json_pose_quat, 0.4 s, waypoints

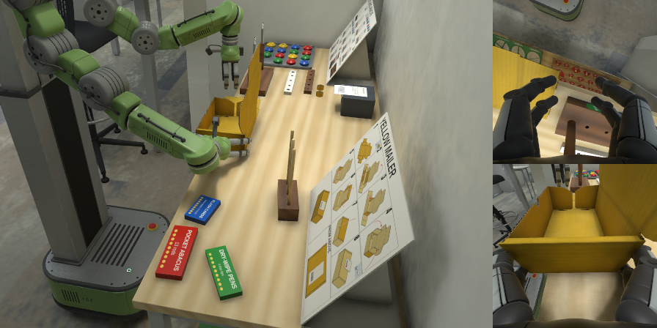R 526 -86 878, -2 91 -42, 100 2 0, 126, tips 19 -84 138, 18 82 140, -18 78 143, -18 -84 140. L 459 320 898, 0 -2 -100, -31 95 -2, 58, tips 19 38 147, 18 -36 147, -18 -36 147, -18 36 147. Base. Camera 800 -1158 1583, -15 80 -58, 98 19 2
{"right": {"position": [0.526, -0.086, 0.878], "rotation": [0.385, -0.589, -0.602, -0.378], "gripper": 0.126, "thumb": [0.019, -0.084, 0.138], "index": [0.018, 0.082, 0.140], "middle": [-0.018, 0.078, 0.143], "ring": [-0.018, -0.084, 0.140]}, "left": {"position": [0.459, 0.320, 0.898], "rotation": [0.002, 0.158, -0.987, 0.012], "gripper": 0.058, "thumb": [0.019, 0.038, 0.147], "index": [0.018, -0.036, 0.147], "middle": [-0.018, -0.036, 0.147], "ring": [-0.018, 0.036, 0.147]}, "base": [0.000, 0.000, 0.000]}

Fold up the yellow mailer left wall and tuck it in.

{"right": {"position": [0.524, -0.084, 0.874], "rotation": [0.385, -0.590, -0.603, -0.373], "thumb": [0.019, -0.068, 0.144], "index": [0.018, 0.055, 0.151], "middle": [-0.018, 0.034, 0.149], "ring": [-0.018, -0.034, 0.150]}, "left": {"position": [0.444, 0.352, 0.847], "rotation": [0.001, 0.013, -1.000, 0.000], "gripper": 0.060, "thumb": [0.019, 0.039, 0.147], "index": [0.018, -0.038, 0.147], "middle": [-0.018, -0.038, 0.147], "ring": [-0.018, 0.038, 0.147]}}
